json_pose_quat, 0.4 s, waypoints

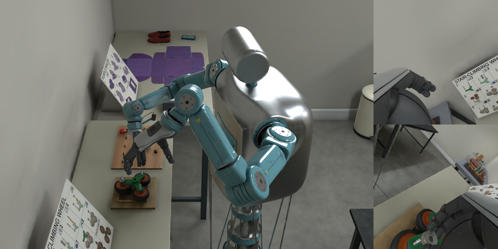R 384 -253 127, 0 0 -100, 15 99 0, 19, tips 15 30 124, 23 65 125, 6 63 126. L 464 328 592, 0 0 -100, -100 0 0, 96, tips 15 12 123, 21 -106 124, 4 -106 125. Base. Camera 668 1327 1437, -24 -78 -58, -96 29 0
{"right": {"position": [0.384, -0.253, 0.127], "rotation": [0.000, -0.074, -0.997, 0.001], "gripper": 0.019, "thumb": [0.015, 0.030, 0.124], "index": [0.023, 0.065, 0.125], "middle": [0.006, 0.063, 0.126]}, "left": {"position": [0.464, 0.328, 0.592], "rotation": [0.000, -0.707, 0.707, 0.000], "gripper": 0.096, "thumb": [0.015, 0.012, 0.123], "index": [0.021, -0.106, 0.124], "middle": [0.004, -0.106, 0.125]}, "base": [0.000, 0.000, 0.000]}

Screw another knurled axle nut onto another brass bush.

{"right": {"position": [0.386, -0.242, 0.125], "rotation": [0.000, -0.022, -1.000, 0.001], "gripper": 0.004, "thumb": [0.016, 0.047, 0.119], "index": [0.023, 0.059, 0.123], "middle": [0.006, 0.054, 0.122]}}
